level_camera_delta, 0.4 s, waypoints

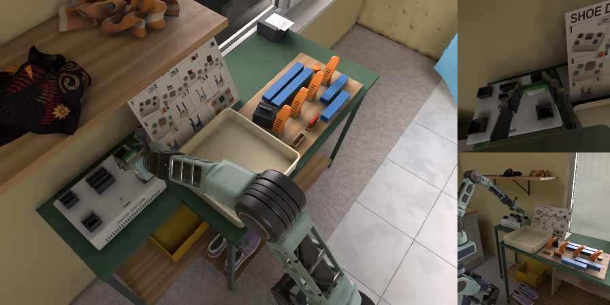R -306 898 572, -60 62 51, 65 0 76, 58. Base. Camera 1095, 0 84 54, 100 0 0

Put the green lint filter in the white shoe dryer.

R398500470500500501490 B500500500
